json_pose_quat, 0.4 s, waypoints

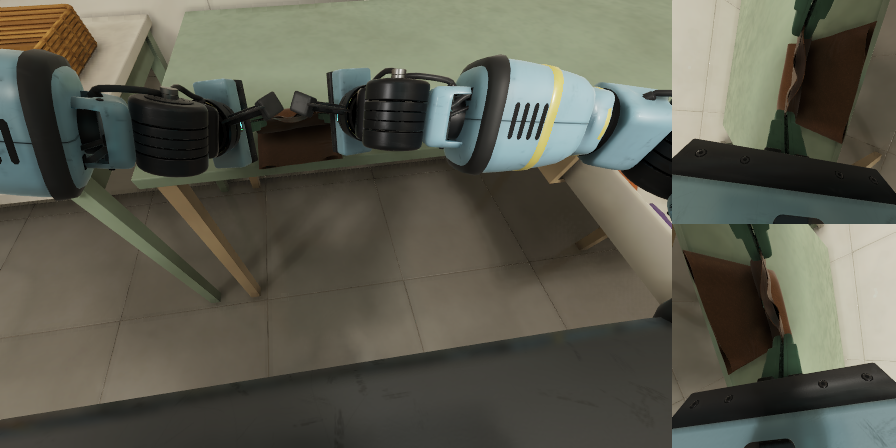R 639 -50 872, 80 30 -52, 54 0 84, 2. L 634 67 872, 79 -29 -53, -56 -1 -83, 2. Base. Head -8 58. Camera 216 -10 1179, 52 -7 -85, -14 -99 0
{"right": {"position": [0.639, -0.050, 0.872], "rotation": [0.241, 0.563, 0.666, 0.427], "gripper": 0.002}, "left": {"position": [0.634, 0.067, 0.872], "rotation": [0.233, -0.572, 0.663, -0.422], "gripper": 0.002}, "base": [0.000, 0.000, 0.000], "head": [-0.140, 1.014]}

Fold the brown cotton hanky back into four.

{"right": {"position": [0.624, -0.050, 0.852], "rotation": [0.265, 0.547, 0.656, 0.448], "gripper": 0.000}, "left": {"position": [0.619, 0.068, 0.851], "rotation": [0.260, -0.555, 0.655, -0.441]}, "head": [-0.139, 1.012]}
